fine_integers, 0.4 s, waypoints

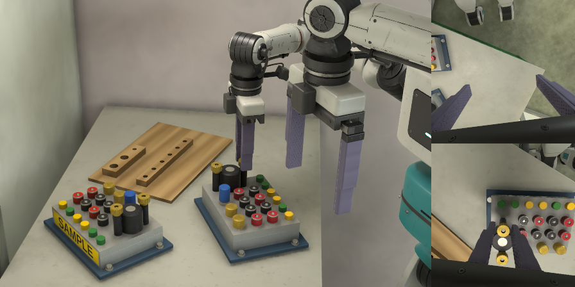R 332 -394 119, 0 0 -100, 19 98 0, 31. L 437 57 343, 0 0 -100, 0 100 0, 128. Base. Camera 946 826 894, -36 -80 -47, -91 40 1
33193,-39370,11938,3060,31262,75,3129,43706,5700,34345,0,31395,-3,12800,0,0,0

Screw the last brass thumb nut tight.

33215,-39375,11938,3090,31258,76,1329,43714,5697,34342,0,31395,-3,12800,1,3,3
